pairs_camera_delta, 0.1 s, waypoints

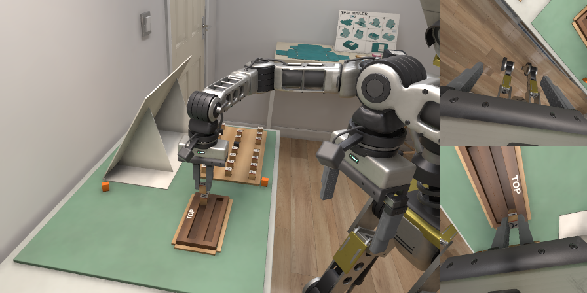R -42 94 824, -3 87 50, -98 -12 15, 17. L 198 105 502, -3 87 49, -33 -48 82, 110. Base. Camera 570, 3 -87 -49

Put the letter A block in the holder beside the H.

R: position x=-2 y=+15 z=-10 rotation rx=-0.1 ry=-0.4 rz=-0.1 grip=-17 | L: position x=+0 y=+0 z=+0 | base forward=+0 left=+0 turn_left=+0.0
